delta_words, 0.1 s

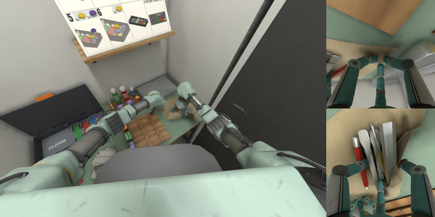R 126 710 465, 0 100 0, -47 0 -88, 62, tips 0 -39 146, 34 20 147, -34 20 147. L -19 714 534, 13 87 47, -99 11 7, 14, tips 0 15 146, 13 -8 146, -13 -7 147. Base. Head -5 55. Camera 1532, 0 82 57, 100 0 0

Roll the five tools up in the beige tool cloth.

R up 1 cw 1 open 5t500496500i503502499m497502499 L left 3 down 3 near 1 tipaway 0 open 4t500500500i508503503m499500500 B500500500
